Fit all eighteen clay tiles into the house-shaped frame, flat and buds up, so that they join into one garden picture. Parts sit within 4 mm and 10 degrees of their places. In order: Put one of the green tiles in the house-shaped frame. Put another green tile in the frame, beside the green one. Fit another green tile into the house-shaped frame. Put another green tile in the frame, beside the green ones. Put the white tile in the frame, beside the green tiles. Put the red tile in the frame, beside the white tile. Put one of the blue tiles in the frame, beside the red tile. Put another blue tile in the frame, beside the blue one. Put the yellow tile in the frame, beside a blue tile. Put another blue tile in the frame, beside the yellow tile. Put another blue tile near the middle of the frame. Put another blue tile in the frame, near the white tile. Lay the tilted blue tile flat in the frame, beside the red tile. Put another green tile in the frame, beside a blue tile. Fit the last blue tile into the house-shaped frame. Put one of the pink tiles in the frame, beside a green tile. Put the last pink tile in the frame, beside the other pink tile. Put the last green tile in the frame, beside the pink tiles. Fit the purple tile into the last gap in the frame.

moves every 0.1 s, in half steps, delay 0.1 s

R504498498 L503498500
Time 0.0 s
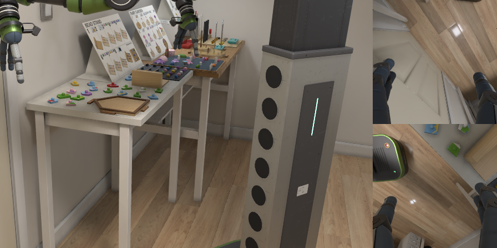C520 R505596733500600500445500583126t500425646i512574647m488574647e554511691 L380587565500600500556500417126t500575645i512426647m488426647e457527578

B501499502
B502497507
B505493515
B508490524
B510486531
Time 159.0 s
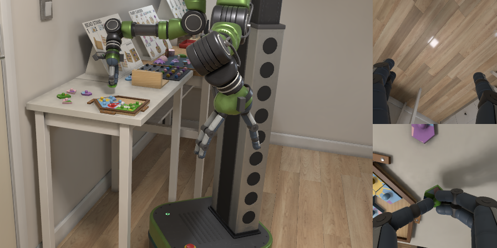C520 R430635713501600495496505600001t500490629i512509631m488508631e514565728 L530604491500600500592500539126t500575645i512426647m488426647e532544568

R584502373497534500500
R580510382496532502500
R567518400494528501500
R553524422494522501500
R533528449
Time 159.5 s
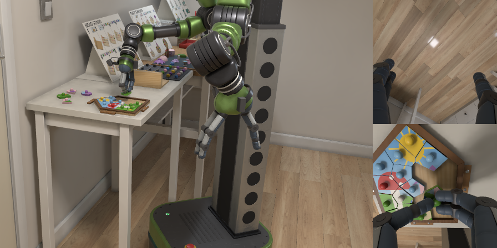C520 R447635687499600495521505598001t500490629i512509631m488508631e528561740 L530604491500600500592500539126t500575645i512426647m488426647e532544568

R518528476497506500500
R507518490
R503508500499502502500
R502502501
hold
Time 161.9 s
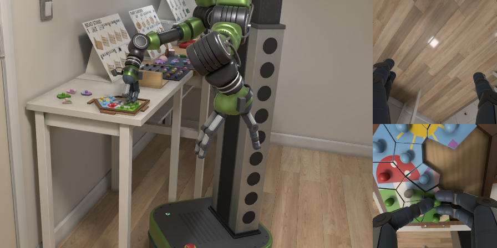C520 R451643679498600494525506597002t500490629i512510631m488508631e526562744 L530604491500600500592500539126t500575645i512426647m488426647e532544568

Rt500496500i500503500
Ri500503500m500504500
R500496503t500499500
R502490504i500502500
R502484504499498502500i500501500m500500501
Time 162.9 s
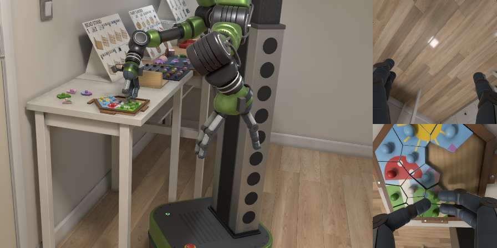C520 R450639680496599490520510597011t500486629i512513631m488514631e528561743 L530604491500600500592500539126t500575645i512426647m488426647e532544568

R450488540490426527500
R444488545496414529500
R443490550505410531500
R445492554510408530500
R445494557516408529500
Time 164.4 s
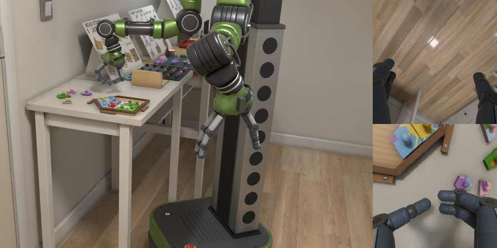C520 R421635716472595490405471487010t500486629i512513631m488513631e505566729 L530604491500600500592500539126t500575645i512426647m488426647e532544568

R494500602548426509500
R502500611546432505500
R512500618546438499500
R523502627542448494500
R532504631538456489500
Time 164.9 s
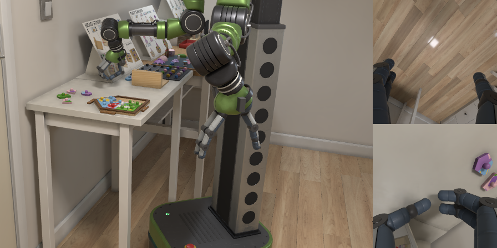C520 R420635738469595504428480434010t500486629i512513631m488513631e510565729 L530604491500600500592500539126t500575645i512426647m488426647e532544568

R544506635529470484500
R553508639523482480500
R560510634511494476500
R561512625501506471500
R553514607491512471500
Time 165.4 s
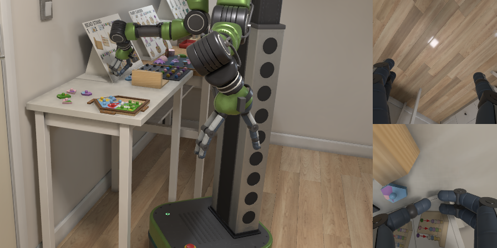C520 R430637766479597516443501418010t500486629i512513631m488513631e514565726 L530604491500600500592500539126t500575645i512426647m488426647e532544568

R542518584484514471500
R525516556484512475500
R513512532486508479500
R505506516490504487500
hold
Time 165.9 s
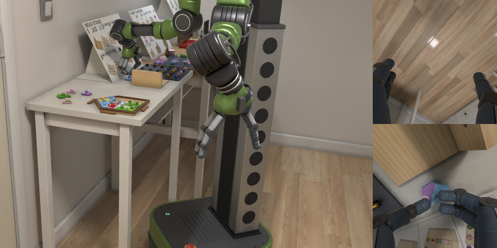C520 R439640782500600506437505422010t500486629i512513631m488513631e504566728 L530604491500600500592500539126t500575645i512426647m488426647e532544568

hold
R502500501
hold
hold
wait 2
R500502503
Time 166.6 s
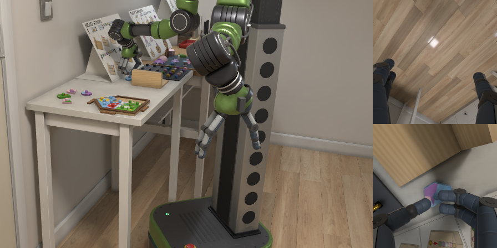C520 R439640783503600504437505423010t500486629i512513631m488513631e502566729 L530604491500600500592500539126t500575645i512426647m488426647e532544568

R500504503
hold
hold
R502500501
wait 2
R500506503
R499514504
R499520504
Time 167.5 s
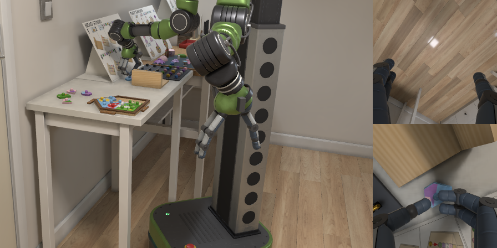C520 R439641783503600504437505423010t500486629i512513631m488513631e501566729 L530604491500600500592500539126t500575645i512426647m488426647e532544568

R500520503
R500516503
R502512501
R500506503
hold
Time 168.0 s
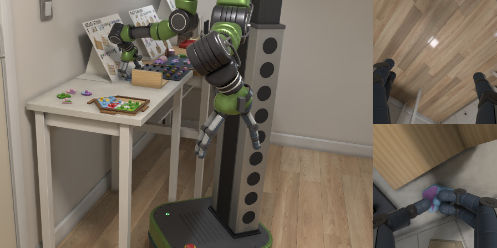C520 R439645783503600504437505423010t500486629i512513631m488513631e500566730 L530604491500600500592500539126t500575645i512426647m488426647e532544568

hold
Rt500504500i500496500m500496500
Ri500495500m500495500
Rt500504500i500495500m500495500
Rt500504500i500499500m500495500
Rt500500501m500499500
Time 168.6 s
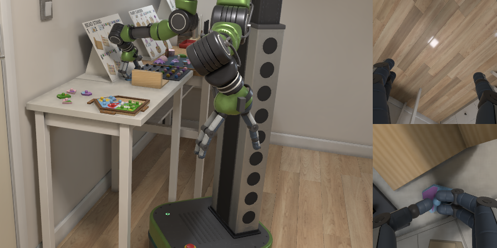C520 R439645783503600504437505423003t500489629i512510631m488509631e500566730 L530604491500600500592500539126t500575645i512426647m488426647e532544568

Rt500501499i500498499m500499499
Rm500500499
Rt500502499i500497499m500499499
hold
R502498501
R502494501
R502486501
R500482503
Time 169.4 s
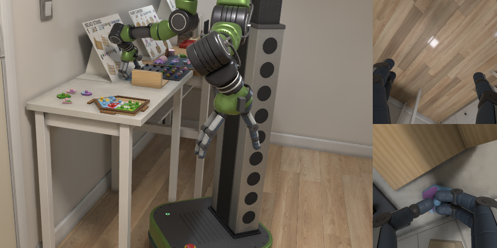C520 R439644783503600504437505423002t500490629i512509631m488508630e500566730 L530604491500600500592500539126t500575645i512426647m488426647e532544568

R500486503
hold
hold
hold
R500486503
R500474500
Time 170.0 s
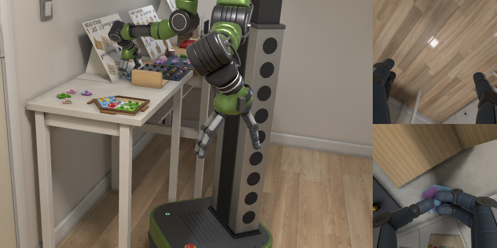C520 R439642783503600504437505423002t500490629i512509631m488508630e501566729 L530604491500600500592500539126t500575645i512426647m488426647e532544568

R494460491503500510500
R485456476506498522500
R464456448508498533500
R445460419507502540500
R436468392501510538500
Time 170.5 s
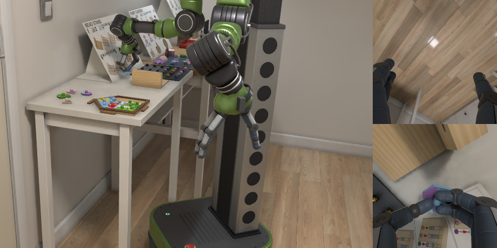C520 R435634777490599508437499422002t500490629i512509631m488508630e507566727 L530604491500600500592500539126t500575645i512426647m488426647e532544568

R436478375495520534500
R446486368487532528500
R460492366479542522500
R479496367470552517500
R494500371464560511500
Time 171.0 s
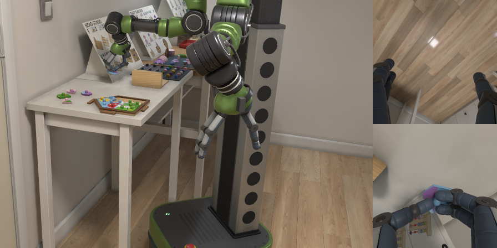C520 R422630750469595507425481437002t500490629i512509631m488508630e512565728 L530604490500600500592500539126t500575645i512426647m488426647e532544568

R506502378461566506500
R517506383459570502500
R528508389458572496500
R538510396457574491500
R542512399459576485500
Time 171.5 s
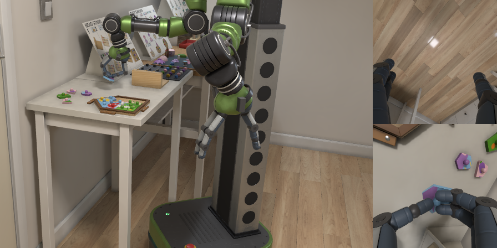C520 R425631724467594498406467488002t500490629i512509631m488508630e512565729 L530604490500600500592500539126t500575645i512426647m488426647e532544568

R547514403460576480500
R551516408465578474500
R554518413471578469500
R550522423482574464500
R545524433490564460500
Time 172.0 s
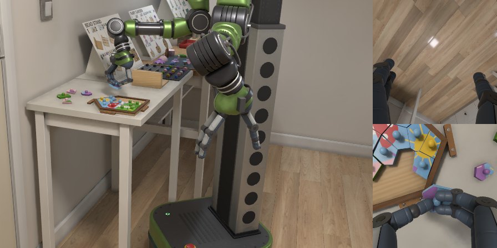C520 R435634704479597491413486547002t500490629i512509631m488508630e515565731 L530604491500600500592500539126t500575645i512426647m488426647e532544568

R533524452501548458500
R520522470506532462500
R509522484507516473500
R505520494505508484500
R503514500
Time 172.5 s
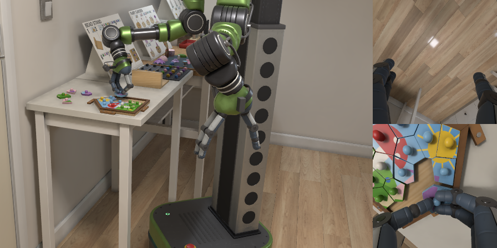C520 R441639695502600496429504570002t500490629i512509631m488508630e509565730 L530604490500600500592500539126t500575645i512426647m488426647e532544568

hold
hold
hold
hold
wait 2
R500498503
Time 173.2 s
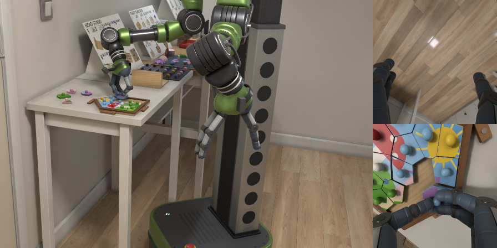C520 R441640695504600497430505571002t500490629i512509631m488508630e507566730 L530604491500600500592500539126t500575645i512426647m488426647e532544568

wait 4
R500500503500500503500
R500502503502500507500
R500506503
R500508503
R500508503
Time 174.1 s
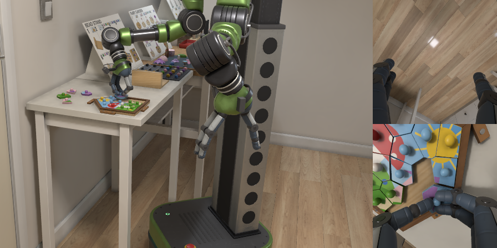C520 R441641695502600498429503571002t500490629i512509631m488508630e509565730 L530604491500600500592500539126t500575645i512426647m488426647e532544568

R499506504
R498506503
R498504503
R499504504
R500504503
